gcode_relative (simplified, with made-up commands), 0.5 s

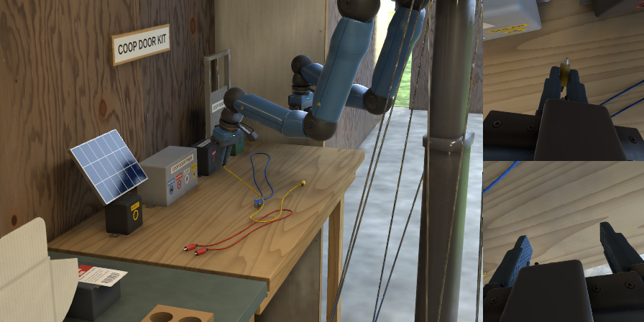R 490 -272 121, 0 0 -100, 0 -100 0, 94. L 574 135 80, 30 -6 -95, -17 -99 1, 12. Base. Camera -685 2079 732, 50 -82 -27, -86 -52 -1

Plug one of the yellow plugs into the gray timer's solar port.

T2 G91 G1 X2.0 Y0.5 Z0.2 A0.1 B-0.1 C0.7 S0.0
